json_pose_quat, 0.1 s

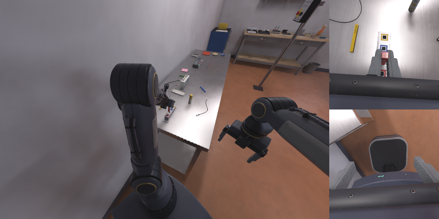R 377 27 1126, 0 0 -100, 0 -100 0, 110. L 433 475 1034, 62 25 -75, 37 -93 0, 9. Base. Camera 26 62 1556, 47 53 -71, 75 -66 0
{"right": {"position": [0.377, 0.027, 1.126], "rotation": [0.001, 1.000, 0.000, -0.001], "gripper": 0.110}, "left": {"position": [0.433, 0.475, 1.034], "rotation": [0.068, -0.918, -0.177, -0.350], "gripper": 0.009}, "base": [0.000, 0.000, 0.000]}

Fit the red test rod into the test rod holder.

{"right": {"position": [0.376, 0.028, 1.126]}, "left": {"position": [0.441, 0.478, 1.027], "rotation": [0.068, -0.917, -0.176, -0.351], "gripper": 0.000}}
